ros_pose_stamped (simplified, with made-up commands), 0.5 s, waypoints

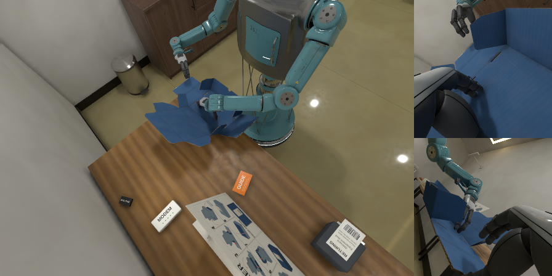R 402 -298 34, 34 64 -69, 33 61 72, 61, tips 15 9 125, 21 85 125, 4 85 125. L 480 -27 16, 1 -2 -100, 1 100 -2, 96, tips 16 8 123, 22 -106 124, 4 -106 125. Base. Camera 821 547 960, -21 -43 -88, -74 66 -14
right_pose: {position: {x: 0.4025, y: -0.2978, z: 0.0340}, orientation: {x: 0.222, y: 0.893, z: 0.380, w: 0.094}}
right_gripper: {position: 0.0613}
right_thumb: {thumb_x: 0.0148, thumb_y: 0.0086, thumb_z: 0.1246}
right_index: {index_x: 0.0211, index_y: 0.0848, index_z: 0.1249}
right_middle: {middle_x: 0.0043, middle_y: 0.0849, middle_z: 0.1252}
left_pose: {position: {x: 0.4803, y: -0.0272, z: 0.0156}, orientation: {x: 0.005, y: 1.000, z: -0.011, w: 0.004}}
left_gripper: {position: 0.0960}
left_thumb: {thumb_x: 0.0158, thumb_y: 0.0082, thumb_z: 0.1229}
left_index: {index_x: 0.0216, index_y: -0.1058, index_z: 0.1240}
left_middle: {middle_x: 0.0039, middle_y: -0.1064, middle_z: 0.1253}
base: {forward: 0.0000, left: 0.0000, turn_left: 0.000}

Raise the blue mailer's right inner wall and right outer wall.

right_pose: {position: {x: 0.4085, y: -0.2726, z: 0.0550}, orientation: {x: 0.222, y: 0.893, z: 0.379, w: 0.093}}
right_gripper: {position: 0.0616}
right_thumb: {thumb_x: 0.0151, thumb_y: 0.0078, thumb_z: 0.1243}
right_index: {index_x: 0.0211, index_y: 0.0844, index_z: 0.1258}
right_middle: {middle_x: 0.0042, middle_y: 0.0846, middle_z: 0.1251}
left_pose: {position: {x: 0.4793, y: -0.0257, z: 0.0080}, orientation: {x: 0.004, y: 1.000, z: -0.001, w: 0.001}}
left_thumb: {thumb_x: 0.0170, thumb_y: 0.0065, thumb_z: 0.1238}
left_index: {index_x: 0.0216, index_y: -0.1060, index_z: 0.1240}
left_middle: {middle_x: 0.0039, middle_y: -0.1076, middle_z: 0.1262}
base: {forward: -0.0002, left: 0.0007, turn_left: 0.000}
